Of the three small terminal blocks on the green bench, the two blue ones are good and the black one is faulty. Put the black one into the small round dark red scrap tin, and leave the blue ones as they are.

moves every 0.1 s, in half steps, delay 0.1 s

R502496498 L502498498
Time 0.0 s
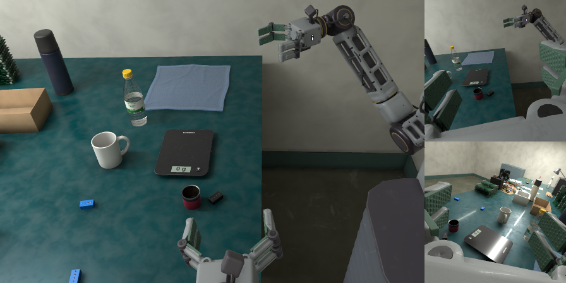C541 R530633502408507462462505592112e636697471 L497630346506507600598482495112e562693259

R494504481502498496500
R482516458507496491500
R470528435511494487500 L502496496
R463538420514494483500
R460546416514492479500
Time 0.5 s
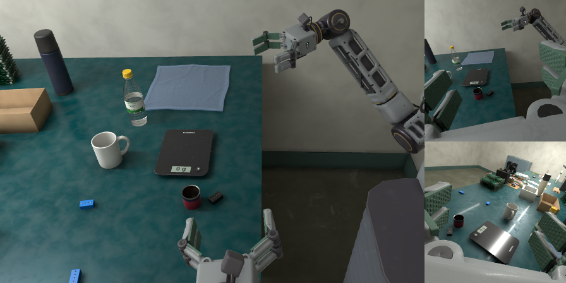C541 R524639489410518459459502591112e639695472 L497630346506507600598482495112e562693259

R460548416514492477495
R462552418516490477500
R462554418516490477490
R461556420516490475500
R461560422519490474487
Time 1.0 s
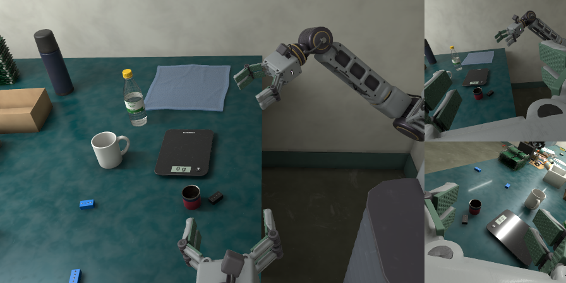C541 R513653470419540457453500588098e640690478 L497630346506507600598482495112e562693259

R463564426519490474500
R462566430519490474486
R468564439518490476500
R473558449516490477500
R478554458514492477489
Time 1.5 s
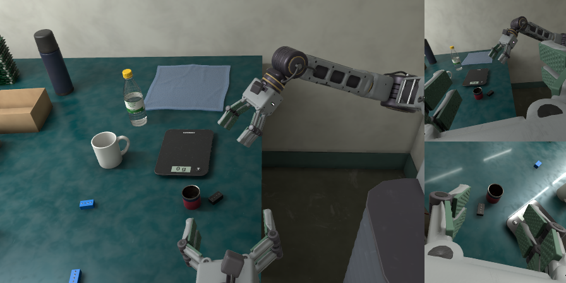C541 R502671451436565459444498583076e631676492 L497630346506507600598482495112e562693259

R479554466514492479500
R481554470514492481500e437490506
R483552472514492481495e431526481
R483556470516492479500e426532473
R483558472516492479500
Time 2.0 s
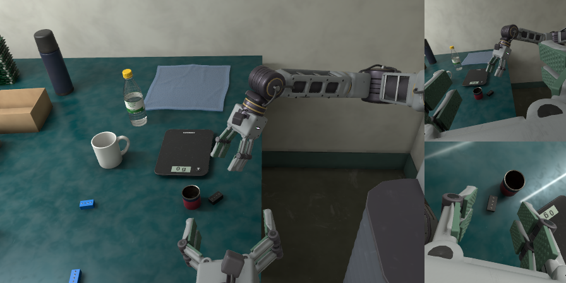C541 R496686442453581464438499578060e615671496 L497630346506507600598482495112e562693259

R486550479511494485500
R491538487507496491500 L502498498
R497518494
R500504498
hold
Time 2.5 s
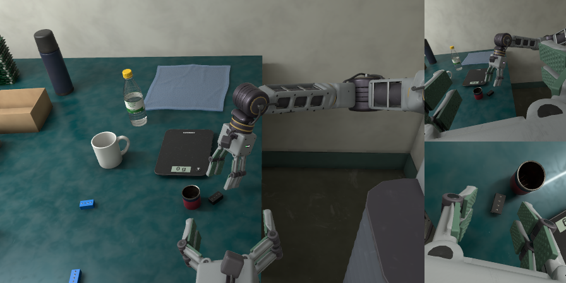C541 R493697439464588469434500576060e604674492 L497630346506507600598482495112e562693259

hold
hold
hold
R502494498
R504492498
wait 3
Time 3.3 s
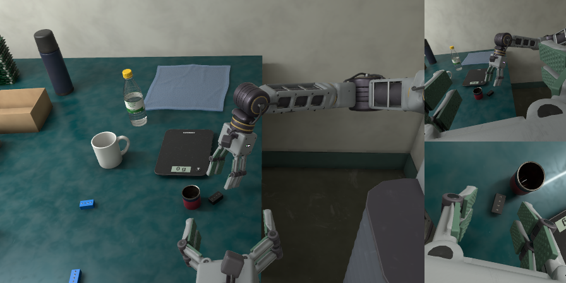C541 R493697439464588469435500576060e604674492 L497630346506507600598482495112e562693259

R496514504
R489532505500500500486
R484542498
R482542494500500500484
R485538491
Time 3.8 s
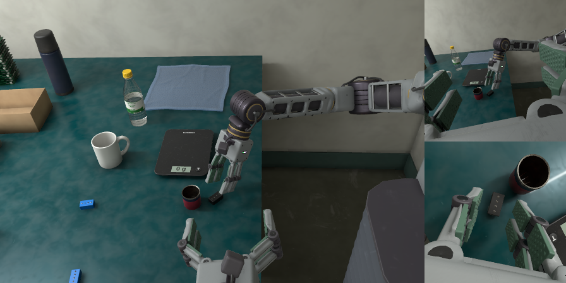C541 R490704439464588468434500576044e604676491 L497630346506507600598482495112e562693259

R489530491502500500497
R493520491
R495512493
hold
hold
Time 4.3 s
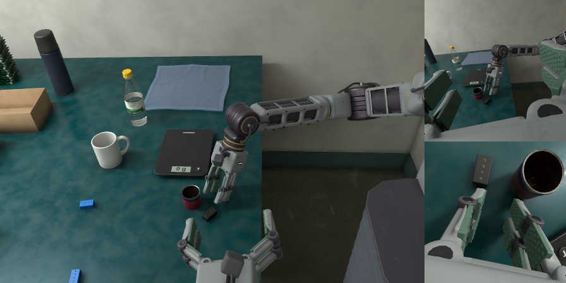C541 R487712437464588469434500575037e601679488 L497630346506507600598482495112e562693259

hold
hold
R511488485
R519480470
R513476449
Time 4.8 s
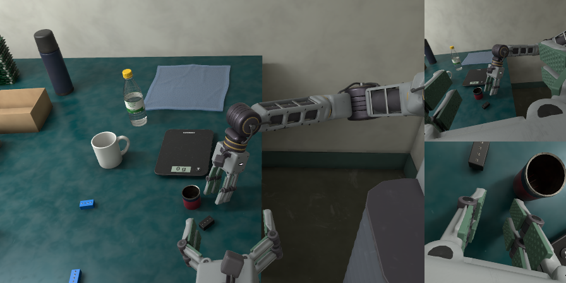C541 R489710434464588469434500576037e602679488 L497630346506507600598482495112e562693259

R500478436500498500503e466520473
R482488432e451526461
R469500441e448522459
R468510453500500498500e453516461
R475512466e465512469
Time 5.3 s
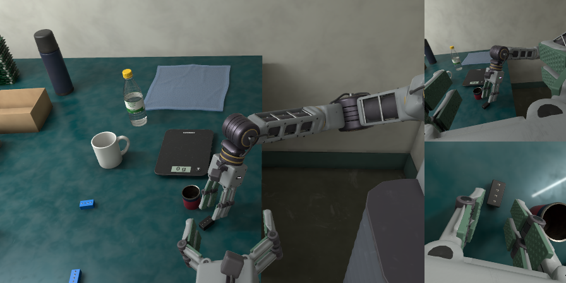C541 R485708420465588469434500575040e593683482 L497630346506507600598482495112e562693259

R482512476
R487508485
R495504493
hold
hold
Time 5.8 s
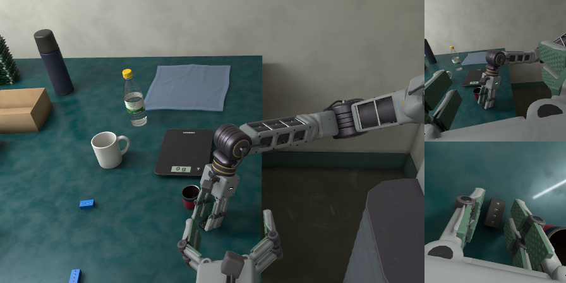C541 R480711415465589469434500575040e588685476 L497630346506507600598482495112e562693259

hold
R502496500500500500474
hold
hold
hold
hold
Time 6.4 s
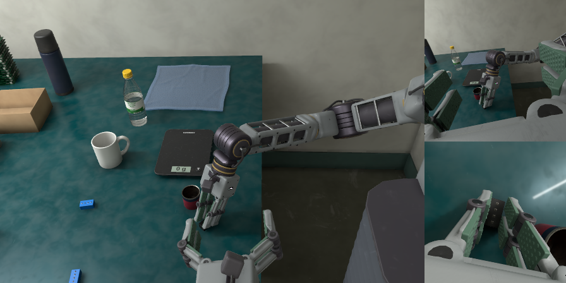C541 R481711415466589469434501575021e588685476 L497630346506507600598482495112e562693259

hold
R502482500
R502456502500500502490
R499432506504500496500
R499418512513500485500
R498420516520500478500
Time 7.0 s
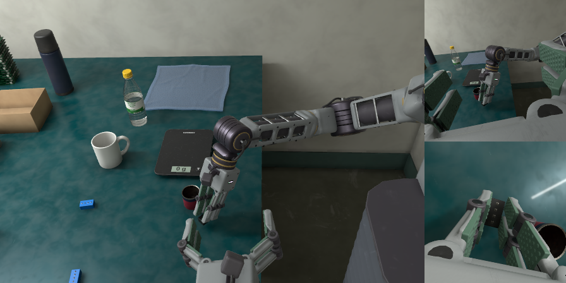C541 R480704416466589470434500575021e585683477 L497630346506507600598482495112e562693259

R498436522525500474500
R497456528525500474500
R497474532525500474500e441450488
R499486534525500474500e450442497
R499494532522500476500e456444498
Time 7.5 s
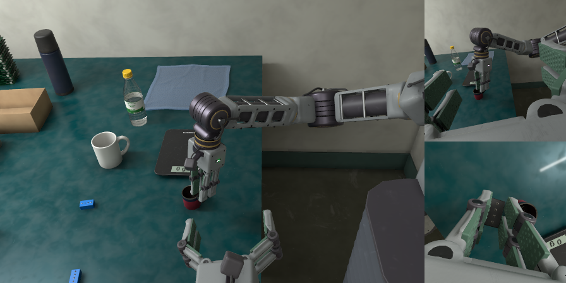C541 R480690422488599489434500575021e568671474 L497630346506507600598482495112e562693259

R499498528518500480500e464454495
R500502520514500483500e473468491
R499500512509500491500e481478492
R501498506
R502496502
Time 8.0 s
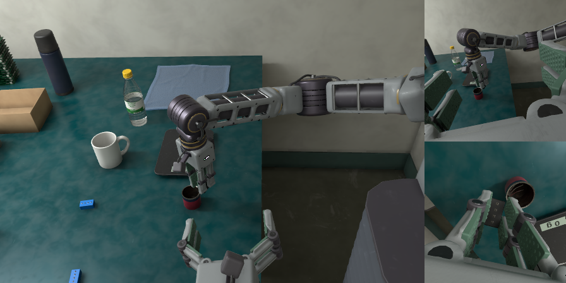C541 R479690428505600504434500575021e560660474 L497630346506507600598482495112e562693259

hold
hold
R485496505e486484495
R471498511502500500500e480470494
R460502518e477464492
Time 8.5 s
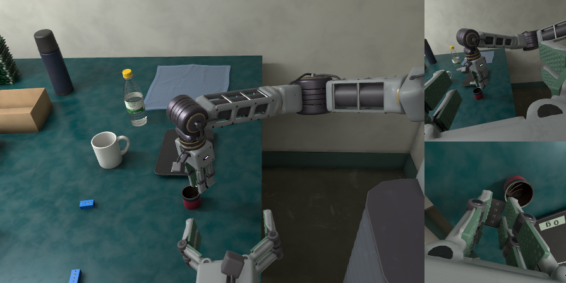C541 R477690430505600505434500575021e558657474 L497630346506507600598482495112e562693259

R460512518e477470490
R473522513e485486491
R487532505
R498532502
R502528500
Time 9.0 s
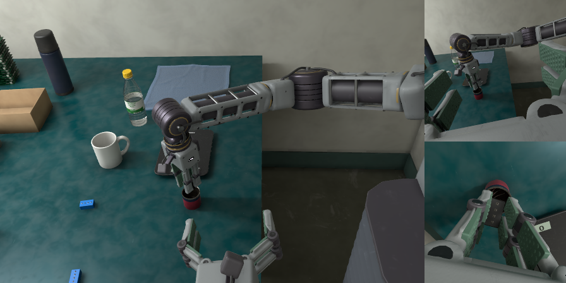C541 R469695433506600505434500575021e556653473 L497630346506507600598482495112e562693259

R502518500
R502510500
hold
R502498498
hold
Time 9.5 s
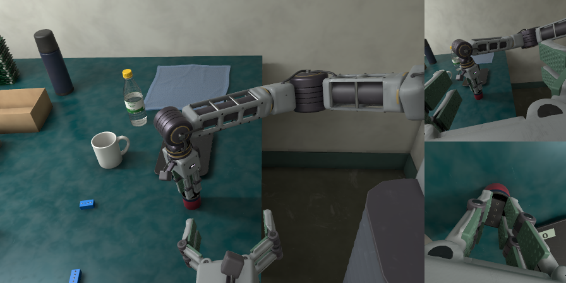C541 R469700433505600505434499575021e556655473 L497630346506507600598482495112e562693259

hold
R502496500500500500515
hold
hold
hold
R502494500500500500503
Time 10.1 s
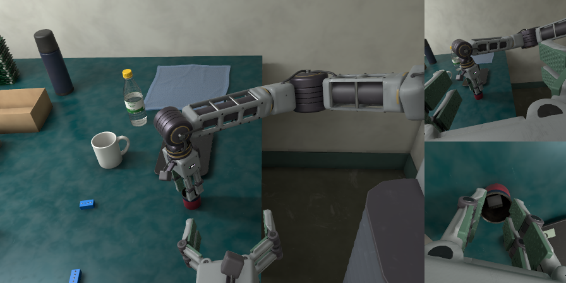C541 R469700433505600505434499575036e556655473 L497630346506507600598482495112e562693259

R504474500500500502500
R504452498499500508520
R508440499498498518500
R514438499497498528533
R518438500499498532500
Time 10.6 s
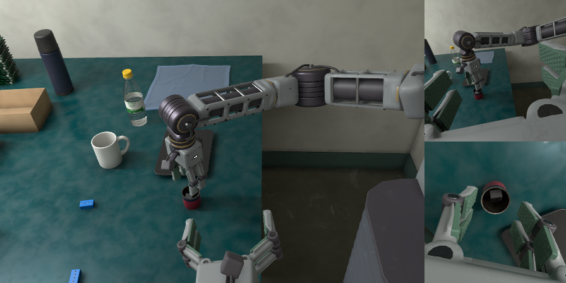C541 R470690433496600505433494574062e558653476 L497630346507507600598482495112e562693259

R524440498499498532532
R528444497497498532500
R530448497497498530523
R530456497498498526500
R526464496498500520500
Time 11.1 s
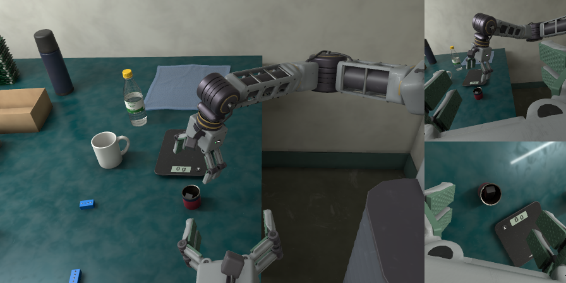C541 R477676432466594503437475573111e571651489 L497630346506507600598482495112e562693259

R516482498499500510500
hold
R500498500
R500496500500500500500
hold
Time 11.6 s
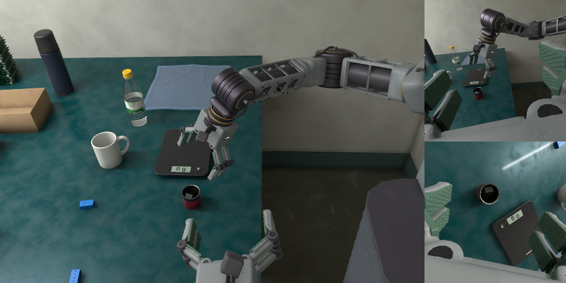C541 R479673432460591503439471574112e576650492 L497630346506507600598482495112e562693259

hold
hold
hold
hold
hold
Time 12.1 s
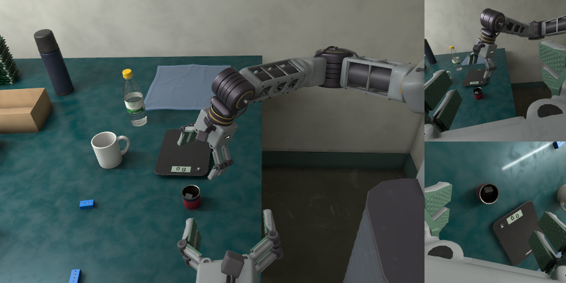C541 R479672432460591503439471574112e576650492 L497630346506507600598482495112e562693259

hold
hold
hold
hold
hold
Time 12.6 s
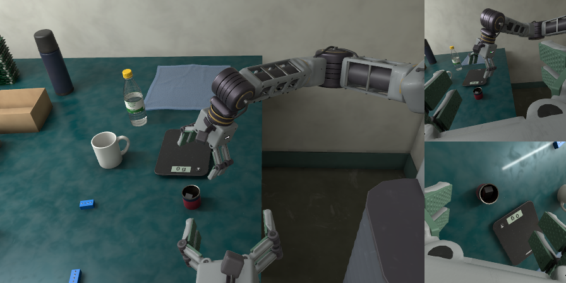C541 R479672432460591503439471574112e576650492 L497630346506507600598482495112e562693259

done
